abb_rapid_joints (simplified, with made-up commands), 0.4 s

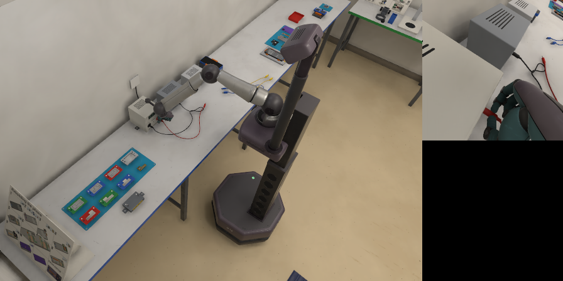R joints -14 78 28 60 114 -64 -26, 641 210 40, 20 20 -96, 8 -98 -18, 0, tips 18 36 106, 19 56 108, 6 45 63, -10 43 56, -22 42 51. Torso joints 837. Base. Camera -284 1195 1612, 30 -53 -79, -81 -58 8
MoveAbsJ [-14.4,78.1,27.9,60.0,113.5,-64.2,-26.3], v10, fine, tool0;
g_MoveTo 0.0;
Set_thumb [17.9,35.8,106.4];
Set_index [18.9,55.7,108.1];
Set_middle [6.4,44.7,62.8];
Set_ring [-9.7,43.4,55.6];
Set_little [-21.5,41.7,50.9];
Set_torso [836.6];
Set_base [0.0,0.0,0.0];

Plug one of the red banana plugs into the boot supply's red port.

MoveAbsJ [-14.5,78.2,27.9,59.7,113.5,-64.2,-26.5], v10, fine, tool0;
g_MoveTo 0.3;
Set_thumb [19.7,48.8,99.2];
Set_index [21.3,42.7,100.0];
Set_middle [6.4,44.2,63.2];
Set_ring [-9.8,43.7,55.4];
Set_little [-21.1,41.7,50.9];
Set_base [0.1,0.1,0.0];
